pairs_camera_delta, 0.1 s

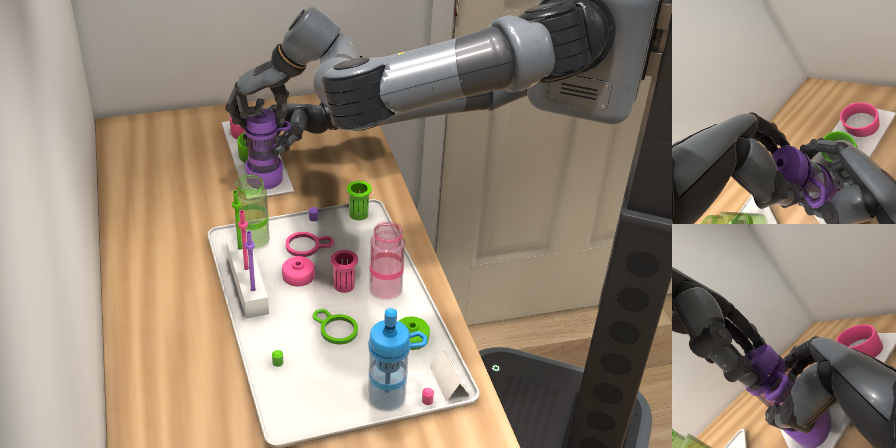R -139 -157 1901, -57 70 -44, -81 -37 45, 51, tips 17 13 123, 27 81 125, 6 80 125, -14 43 57. L -143 -201 1860, 1 78 63, 100 5 -7, 51, tips 17 -11 124, 26 -79 125, 6 -78 125, -13 -40 64. Camera 1183, 0 -77 -64

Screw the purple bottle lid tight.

R: position x=+0 y=+0 z=+0 rotation rx=-0.1 ry=+0.0 rz=-0.1 grip=-15 thumb thumb_x=+2 thumb_y=+29 thumb_z=-6 index index_x=-1 index_y=-16 index_z=-2 middle middle_x=+0 middle_y=-15 middle_z=-3 ring ring_x=+0 ring_y=+0 ring_z=+0 | L: position x=+1 y=+1 z=+1 rotation rx=+0.6 ry=+19.7 rz=+16.1 grip=-15 thumb thumb_x=+0 thumb_y=-17 thumb_z=-2 index index_x=-1 index_y=+10 index_z=-1 middle middle_x=+0 middle_y=+9 middle_z=-2 ring ring_x=+0 ring_y=+0 ring_z=-3
